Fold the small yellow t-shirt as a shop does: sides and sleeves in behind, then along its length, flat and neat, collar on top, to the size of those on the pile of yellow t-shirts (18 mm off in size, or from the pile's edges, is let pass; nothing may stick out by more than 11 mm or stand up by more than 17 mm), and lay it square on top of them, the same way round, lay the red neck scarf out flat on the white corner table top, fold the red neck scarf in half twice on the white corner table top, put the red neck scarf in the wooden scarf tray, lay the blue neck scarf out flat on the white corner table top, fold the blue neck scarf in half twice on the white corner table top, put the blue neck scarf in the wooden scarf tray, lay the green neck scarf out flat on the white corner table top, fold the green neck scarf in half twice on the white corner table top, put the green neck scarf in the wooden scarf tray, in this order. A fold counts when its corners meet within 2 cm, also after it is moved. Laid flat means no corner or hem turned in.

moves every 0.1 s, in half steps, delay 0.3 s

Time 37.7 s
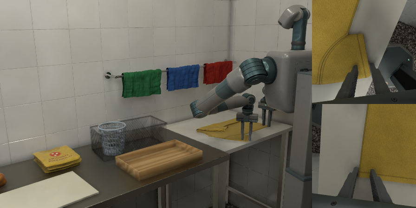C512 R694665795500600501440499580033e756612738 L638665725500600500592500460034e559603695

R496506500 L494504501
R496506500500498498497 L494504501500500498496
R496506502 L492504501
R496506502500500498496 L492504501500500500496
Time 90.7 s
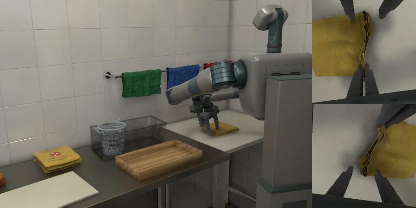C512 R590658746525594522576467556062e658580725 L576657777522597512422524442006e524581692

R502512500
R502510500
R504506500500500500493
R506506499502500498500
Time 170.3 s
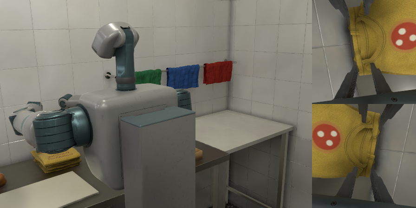C512 R358643676476594523442467575037e453573626 L329646655484595528558532425037e364575554

R529438484499498506500 L510472497
R537438481499498506500 L516474501502502496500
R542442476499498506500 L522476504
R550444474499498506500e565476539 L529478508502502496500
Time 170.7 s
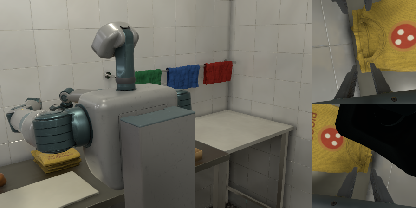C512 R360634675474594522442466574037e458569630 L329642655484594529558532425037e362572553

R554450473499498506500e569480536 L535482509
R556452473 L537484511502502496497
R556460473498498504500 L537486511
R554464473498498504500 L535488511
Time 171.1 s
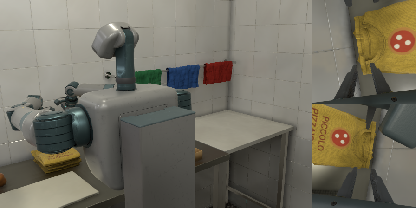C512 R367625671470593522443464574037e469566637 L332638657487595530558532425037e362570554

R550472476 L531492507502500498500
R542478478 L529494506502500498500
R529484484500498502500 L518496502
hold
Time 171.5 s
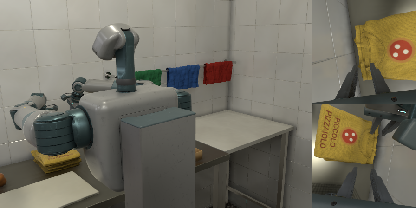C512 R375618668467592521443463573037e481563643 L337637660488595530558531425034e365570555

hold
hold
hold
hold
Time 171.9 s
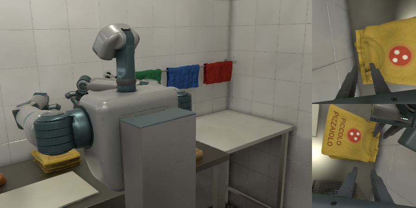C512 R380616666466592521443462573037e488562645 L340636661489595531558531425034e366570557

hold
R498498498 L501496492
hold
L501496492
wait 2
L506500496
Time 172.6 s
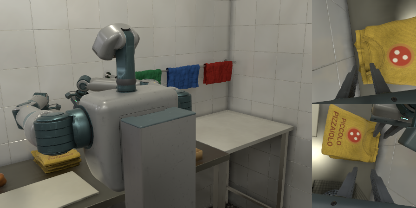C512 R380616666466592521443462573037e487562645 L340636661489595531558531425034e366570557

L508506497
L512512501
L514518503498500500500
L516522505
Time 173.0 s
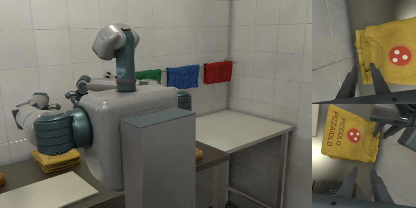C512 R380616666466592521443462573037e487562645 L340636661489595531558531425034e366570556

L516526503498500502500
L514528501
L510528497
L507530493
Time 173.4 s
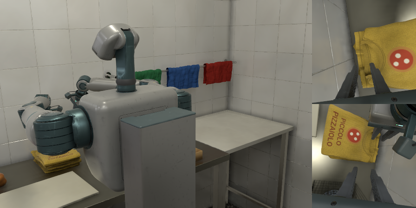C512 R380616666466592521443462573037e487562645 L342640663489595530558530424034e371570559

L505528492
L505528490e544510518
L505526488e546508520
L505522488e533508511
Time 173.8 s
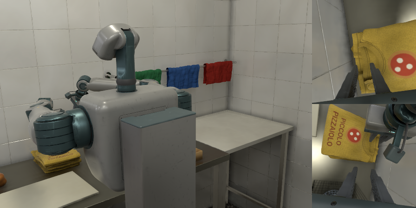C512 R380616666466592521443462573037e487562645 L343645664489595529558530424034e377572563

L505518488e508512499
Le493512493
hold
R498498496
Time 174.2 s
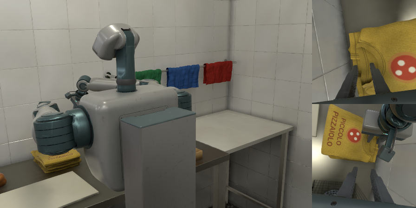C512 R380616666466592521443462573037e487562645 L343649664489595530558531424034e384573565

hold
hold
hold
L503496488
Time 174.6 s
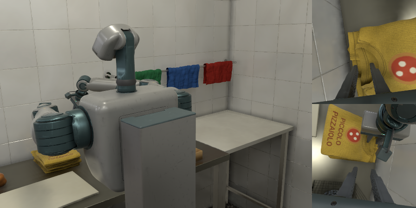C512 R380616666466592521443462573037e487562645 L343651664488595530558531424034e383574565

hold
L503496488500500500493e491506493
L505498488e485506489
L505498486500500500495
L507496485
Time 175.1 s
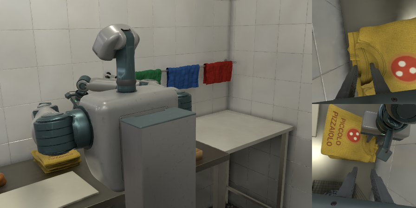C512 R380616666466592521443462573037e487562645 L343651664488595530558531424034e383574565

L507496483500500500494
L508496481
L508498481500500500495
L509498483
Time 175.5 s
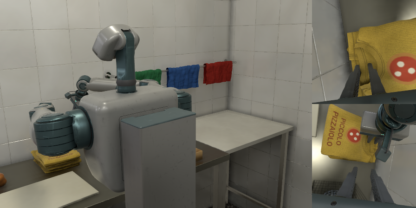C512 R379616666466592521443462573037e487562645 L343651664488595529558531424016e379575563

L509496483500500500494
L509496485502500500494
L507496483
hold
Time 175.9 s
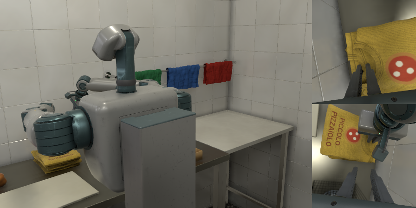C512 R379616666466592521443462573037e487563645 L344651662488595529558531424002e372575560

hold
hold
hold
L504494496
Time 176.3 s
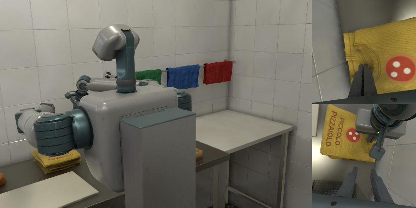C512 R379616666466592521443462573037e487563645 L345651661488595530558531425002e367576556

L502488496502500500500
L500484498504500502500
L498480498
L498480498506500501500
L496480500506500503500
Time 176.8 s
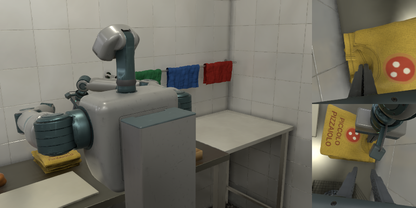C512 R380616666466592521443462573037e487563645 L345650661488595530558531425002e367575556

L496484500506500503500
L496488502508502503500
L496490504508502503500
L494492504508502503500
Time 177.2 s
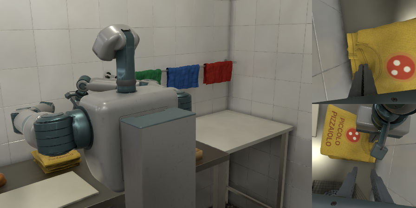C512 R379616666466592521443462573037e487563645 L345647662487593533557534426002e364574555

L494494504506500503500
L493494507506500503500
L493494507508500503500
L493494507508500503500
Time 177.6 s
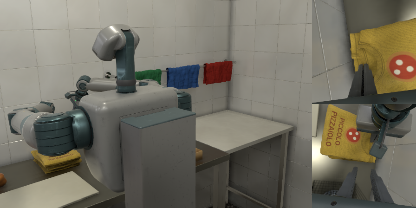C512 R379616666466592521443462573037e487563645 L344646663485592536556538427002e362574553

L492496505506500503500
L492496505506500503500
L494496504
L496496504504500502500
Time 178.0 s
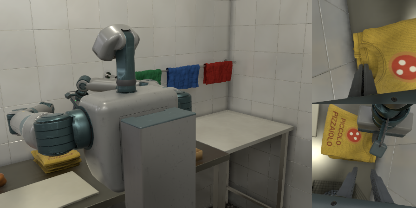C512 R379616666466592521443462573037e487563645 L342646665484590540555542428002e361575552

hold
L500498498502500502500
hold
hold
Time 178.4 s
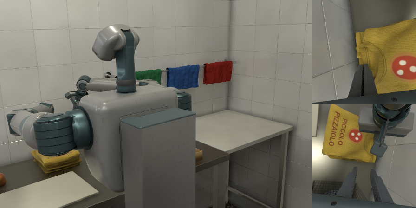C512 R379616666466592521443462573037e487563645 L341646666482589542555545429002e361575552

hold
hold
hold
L500496496
L500496498
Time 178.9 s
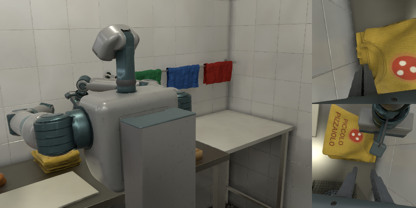C512 R379616666466592521443462573037e487563645 L341646666482588543555545430002e361575552

hold
hold
hold
hold
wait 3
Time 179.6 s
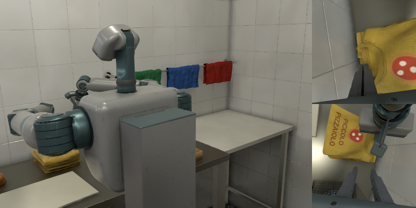C512 R379616666466592521443462573037e487563645 L341646667482588543555545430002e362575553

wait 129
L500498496
L498498498502498502500
L496498500504496502500
L494498501504494504500
L492498501504494504500
L492498503504494504500
L492498503506492503500
L492498503506492505500
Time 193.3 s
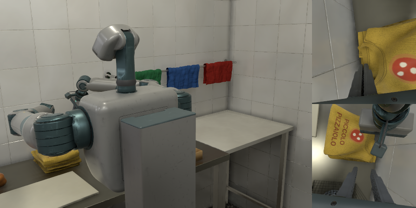C512 R379616666466592521443462573037e487563645 L340646667480588544555547431002e362576553

L492498503504492506500
L494498502504492504500
L496498502504494504500
L496498500
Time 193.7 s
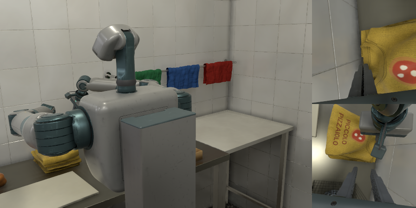C512 R379616666466592521443462573037e487563645 L339646668476586545557550435002e362576553

L496498498502498502500
hold
hold
hold
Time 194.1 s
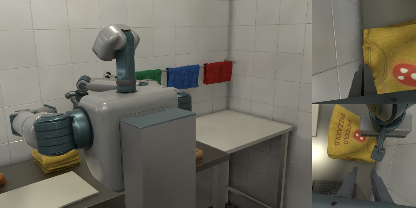C512 R379616666466592521443462573037e487563645 L338646670473585546558552438002e363576553

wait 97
R499500494498506502500 Le517498509
R499502488497512506500
R499506484497518510500
R500508482495520512500
R498510478495524514500
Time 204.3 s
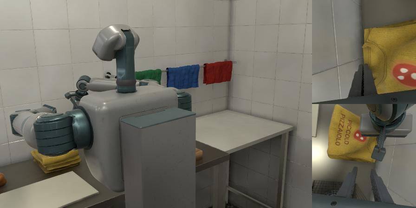C512 R379616666466592521443462573037e487562645 L337646670473584546558553438002e363576554

R498510478493526515500
R496512474493528517500
R498512474494532519500
R498516472494534521500
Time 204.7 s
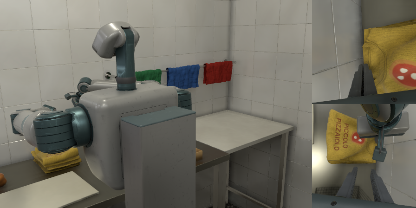C512 R379618664463590523454461580037e489564645 L337646670473584546558553438002e364576554

R497516470492536521500
R496516470492536523500
R496516470492538523500
R497516468492538525500
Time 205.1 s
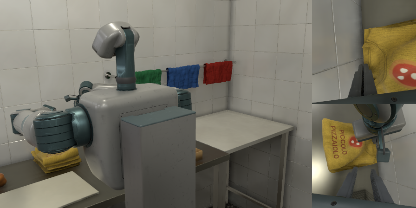C512 R379620660458587526473460588037e492568646 L337646670473584546558553438002e364576554

R497518468490540525503
R499518468490540525500e497540492
R497516468490542525500
R497516468490542525500
